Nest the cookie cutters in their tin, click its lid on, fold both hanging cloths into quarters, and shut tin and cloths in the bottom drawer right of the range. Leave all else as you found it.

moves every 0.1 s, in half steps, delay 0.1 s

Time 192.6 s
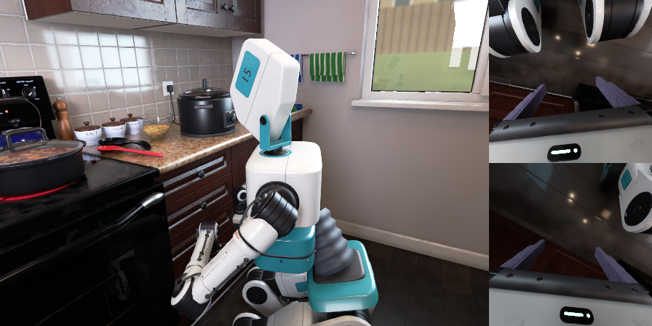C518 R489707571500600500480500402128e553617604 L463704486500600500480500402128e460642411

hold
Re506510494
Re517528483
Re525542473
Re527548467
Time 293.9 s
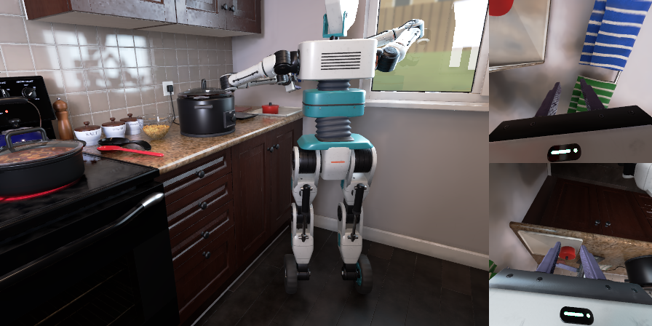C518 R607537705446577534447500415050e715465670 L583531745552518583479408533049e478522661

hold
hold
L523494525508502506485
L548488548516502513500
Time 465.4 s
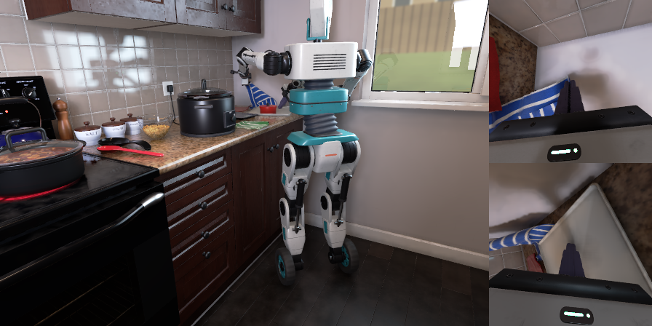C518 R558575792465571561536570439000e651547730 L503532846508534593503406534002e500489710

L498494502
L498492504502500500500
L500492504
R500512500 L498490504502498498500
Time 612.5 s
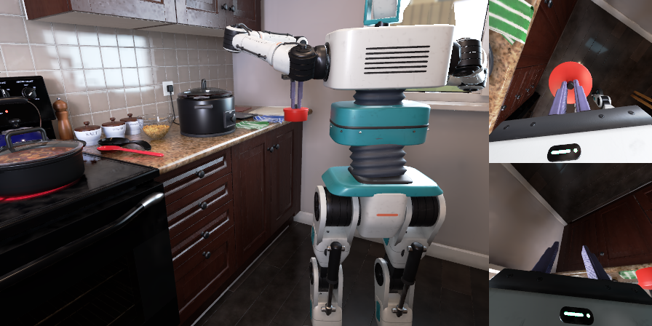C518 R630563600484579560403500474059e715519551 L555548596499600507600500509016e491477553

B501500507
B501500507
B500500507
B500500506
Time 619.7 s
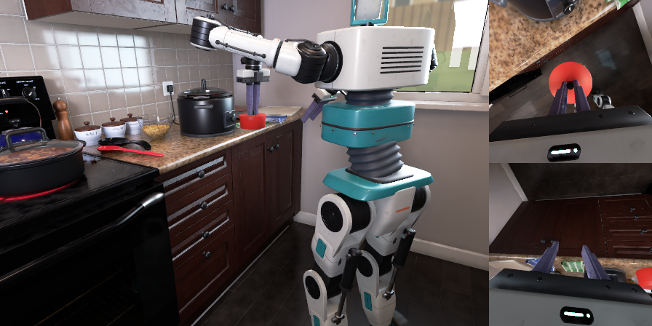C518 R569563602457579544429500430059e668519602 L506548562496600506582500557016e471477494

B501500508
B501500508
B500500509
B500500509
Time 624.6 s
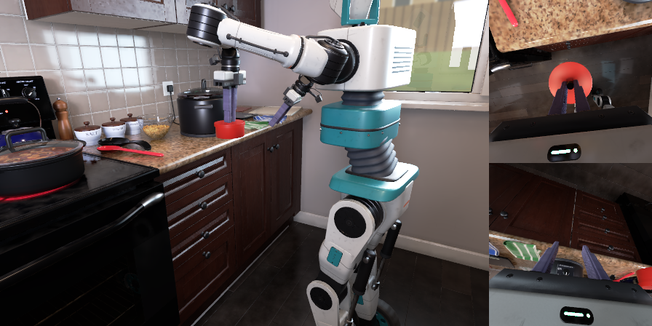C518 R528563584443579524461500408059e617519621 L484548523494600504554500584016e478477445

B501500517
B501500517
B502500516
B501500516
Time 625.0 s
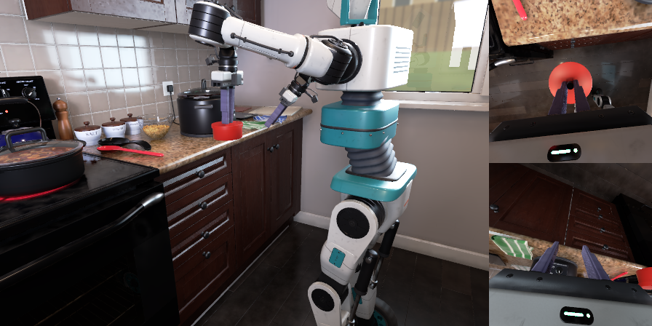C518 R523563581442579522465500406059e612519622 L482548518494600504550500586016e480477440

B501500515
B501500514
B501500513
B501500512
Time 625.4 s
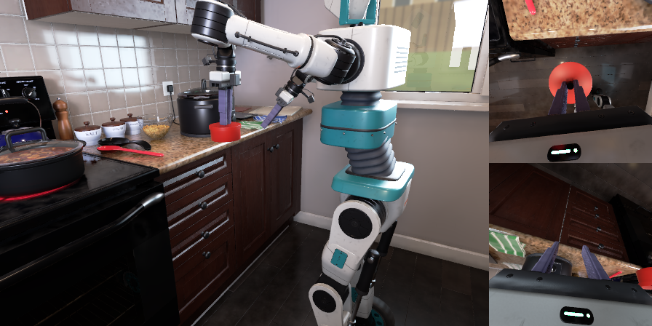C518 R519563577441579519469500405059e605519622 L481548512494600503546500589016e482477435

B501500511
B500500510
B500500508
B500500507
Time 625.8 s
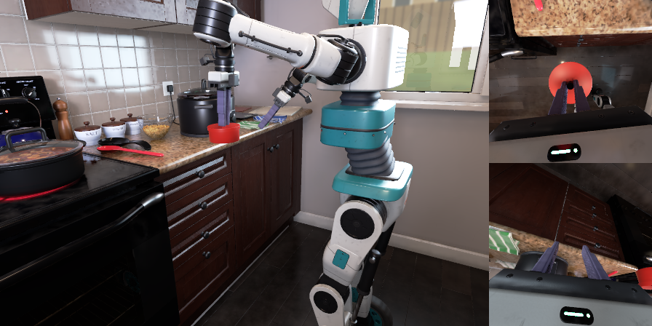C518 R515563574441579517473500404059e600519623 L480548508494600503543500590016e484477431

B501500505
B501500503
B500500502
hold
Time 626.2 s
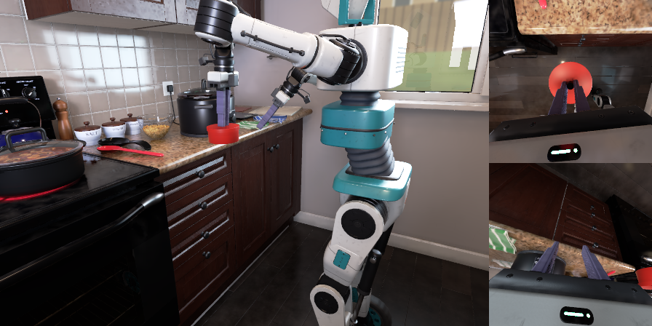C518 R514563573440579516474500403059e598519623 L479548507494600503541500591016e485477429

B500500501
B500500503
B500500505
B501500506
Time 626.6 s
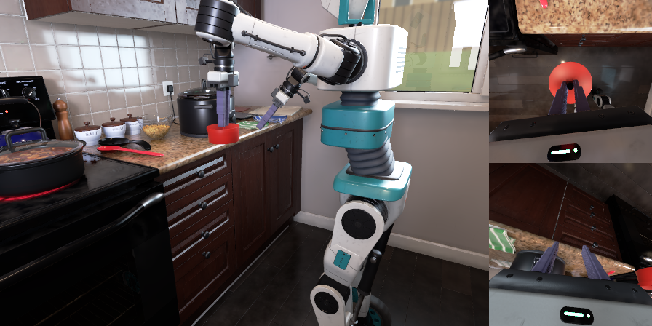C518 R513563573440579515475500403059e597519623 L479548506494600503541500591016e486477428

B501500507
B500500508
B500500508
B501500507
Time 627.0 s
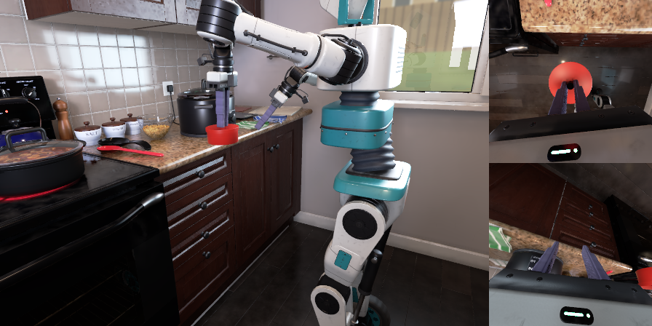C518 R511563571440579514477500403059e594519623 L479548503494600503539500592016e487477426

B501500507
B500500507
B500500506
B500500504
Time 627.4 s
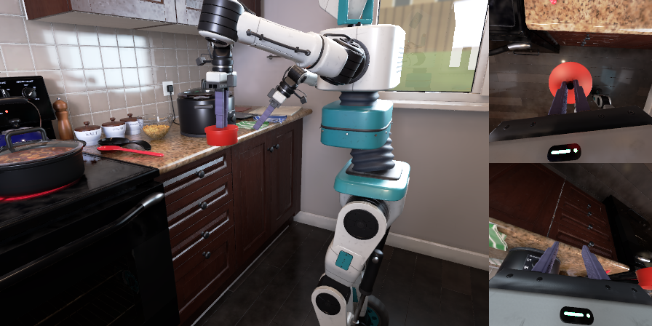C518 R510563569440579513479500402059e591519623 L479548500494600502537500593016e488477424

B500500502
hold
hold
L500500500
R500506500 L500504500
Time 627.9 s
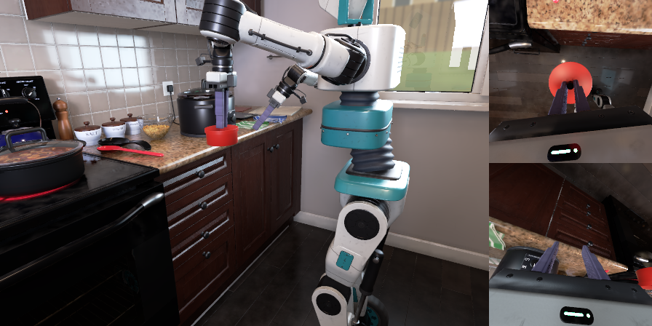C518 R509563569440579512480500402059e591519623 L479548500493600502536500593016e488477423

R500514500e500514500 L500510500e500512500
R500520500e500522500 L500518500e500522500
R500524500e500526500 L500524500e500526500
R500530500e500530500 L500528500e500530500
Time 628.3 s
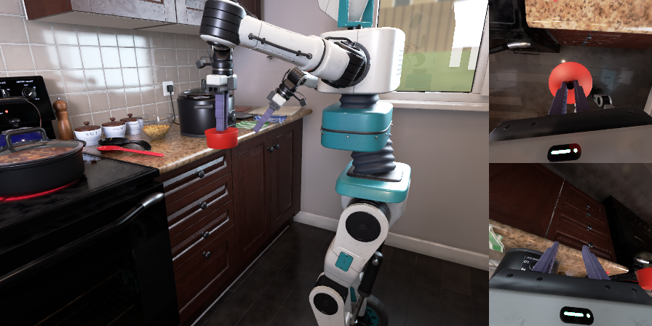C518 R509567569440579512480500402059e591523623 L479552500493600502536500593016e488481423

R500538500e500536500 L500536500e500536500
R500542500e500540500 L500542500e500538500
R500548500e502544500 L500546500e500542500
R500546500e502544500 L500542500e500542500
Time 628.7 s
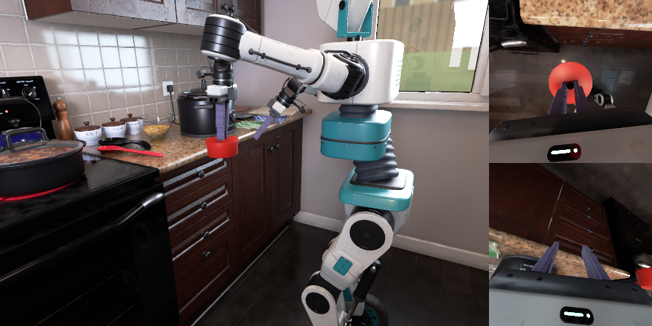C518 R509574569440579512480500402059e591530623 L479560500494600502536500593016e488487423

R500540500e500542500 L502540500e500540500
R500538500e500540500 L500536500e500540500
R502538500e500538500 L500536500e500538500
R500538500e500538500 L500538500e500538500
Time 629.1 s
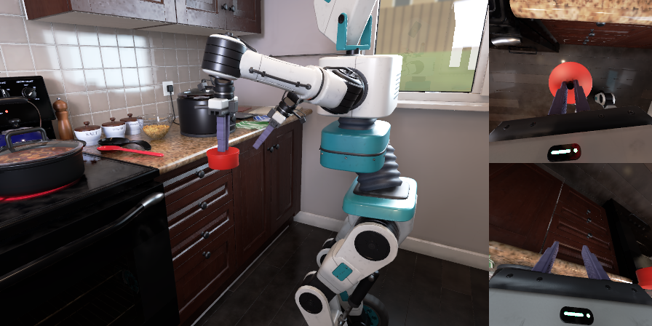C518 R509585569440579512480500402059e591541623 L479570500493600502536500593016e488499423

R500540500e500538500 L500538500e500538500
R500538500e500538500 L500536500e500538500
R500536500e500538500 L500534500e500536500
R500534500e500536500 L500534500e500536500
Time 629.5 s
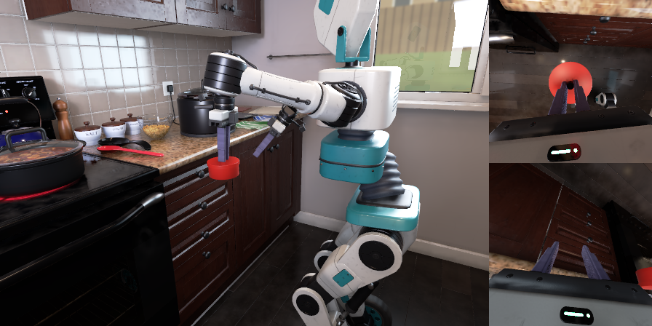C518 R509594569440579512480500402059e591550622 L479579500493600502536500593016e488507423

R500536500e500536500 L500534500e500536500
R500536500e500536500 L500534500e500536500
R500536500e500536500 L500536500e500536500
R500538500e500536500 L500536500e500536500
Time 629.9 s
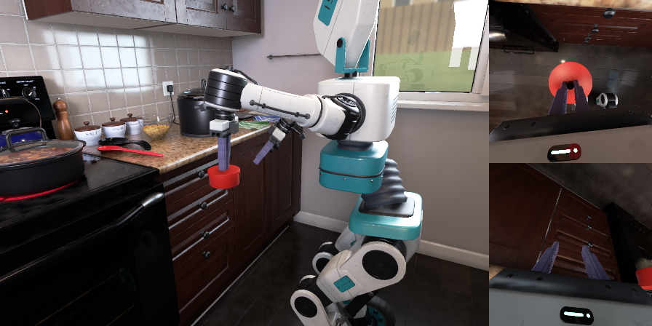C518 R509602569440579512480500402059e591558622 L479587500493600502536500593016e488516423

R500536500e500536500 L502534500e502534500
R502538500e500538500 L502536500e502538500
R502538500e500540500 L500538500e500540500
R500538500e500540500 L500538500e500540500
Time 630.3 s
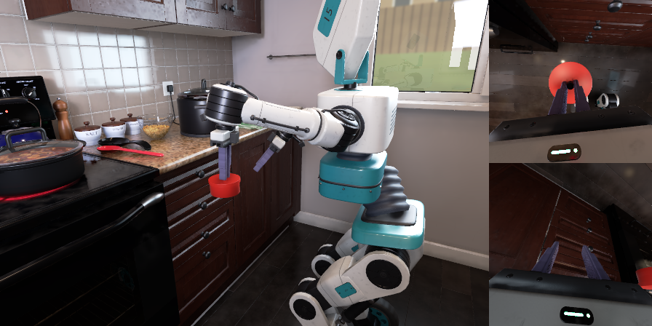C518 R509611569440579512480500402059e591567623 L479596500493600502536500593016e488524423

R500542500e500540500 L500538500e500540498
R500542500e500540500 L500538500e500540498
R500538500e500540500 L500538500e500538500
R500536500e500538500 L500536500e500538500
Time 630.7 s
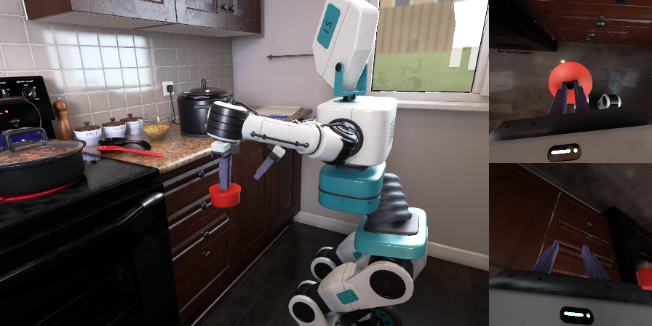C518 R509620569440579512480500402059e591576623 L479605500493600503536500593016e488533423

R500536500e498538500 L500534500e500536500
R500538500e500540500 L500538500e500538500
R500538500e500538500 L500538500e500538500
R500540500e500538500 L500538500e500538500
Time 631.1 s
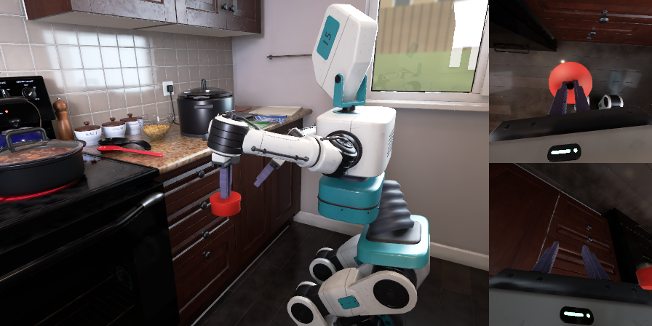C518 R509628569440579512480500402059e591584623 L479613500493600502536500593016e488542423

R500540500e500540500 L500538500e500538500
R500540500e500540500 L500538500e500540500
R500538500e500538500 L500536500e500538500
R500536500e500538500 L500534500e500536500
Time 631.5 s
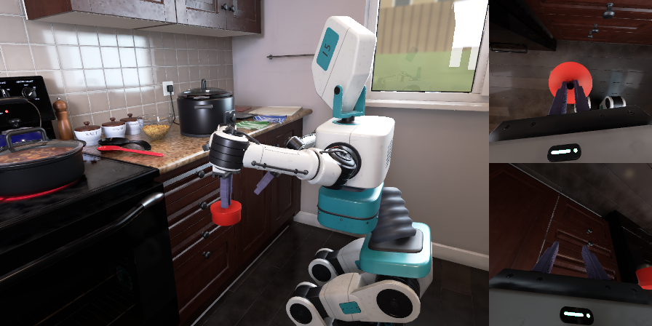C518 R509636569440579512480500402059e591591623 L479621500493600502536500593016e488549423

R500536500e500536500 L500534500e500536500
R500538500e500536500 L500536500e500536500
R500536500e500536500 L500536500e500536500
R500534500e498536500 L500534500e502536498
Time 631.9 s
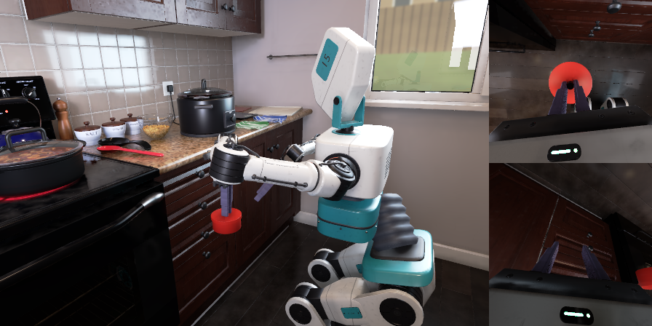C518 R509645569440579512480500402059e591601623 L479631500493600502536500593016e488559423

R500538500e498540500 L500536500e502538498
R500538500e498542500 L500536500e500540500
R500534500e498538500 L500532500e500538500
R500528498e498532500 L502526500e502534500
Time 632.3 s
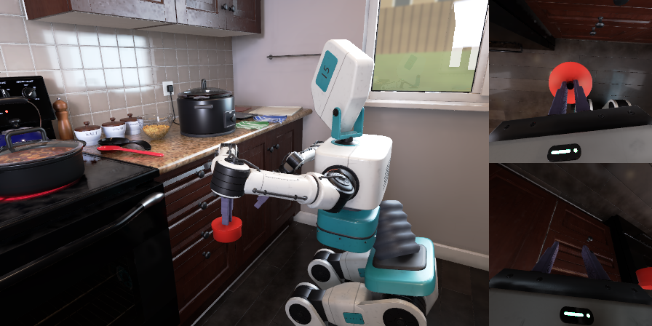C518 R509654569440579512480500402059e591610623 L479639500493600502536500593016e488568423

R502522500e498524500 L502520500e502524500
R502516500e500516500 L500514500e500516500
R500508500 L500508500
hold
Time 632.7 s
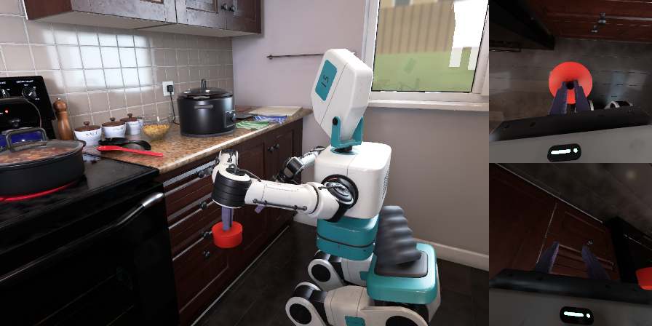C518 R509658569440579512480500402059e591614623 L479643500493600502536500593016e488572423

hold
hold
R492510492498502502500
R481520483494506504500
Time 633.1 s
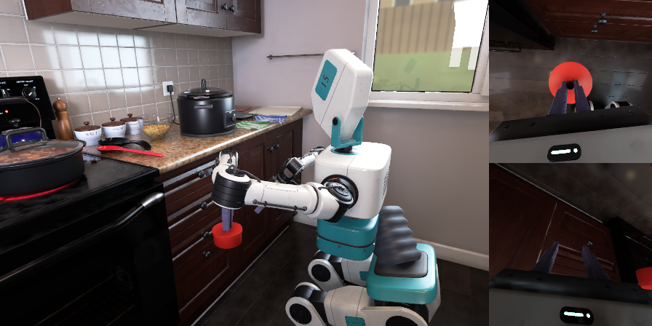C518 R509659568439578512479499402059e590615622 L479643500493600502536500593016e488572423

R471530475492510506500
R465536469490512508500
R459542464488512510500
R455544460488514510500
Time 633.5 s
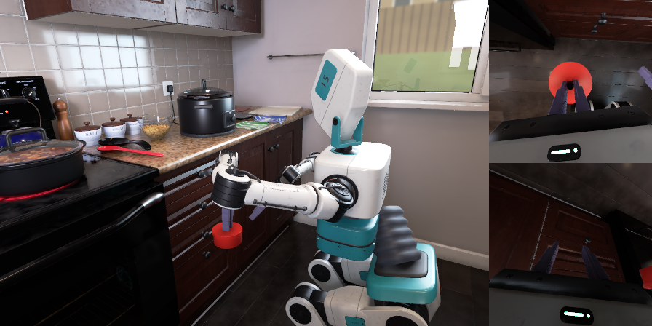C518 R501667561436576512471490405059e584623616 L479643500493600502536500593016e488572423

R455544460488514510500
R455546460486514509500e473540461
R453546460486514511500e475536461
R453544462488512512500
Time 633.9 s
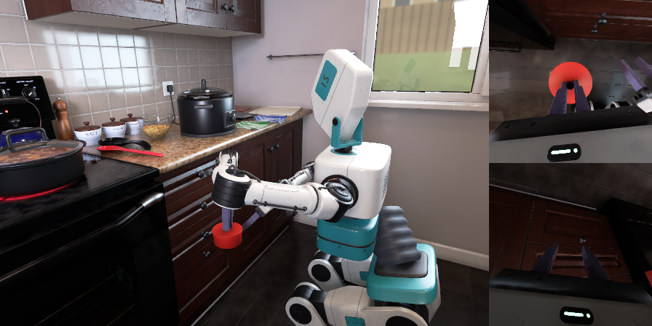C518 R492676554433573512463480409059e579630609 L479643500493600502536500593016e488572423

R451542470488512510500
R447542478488512508500
R442540486490510510500
R440540492492510510500
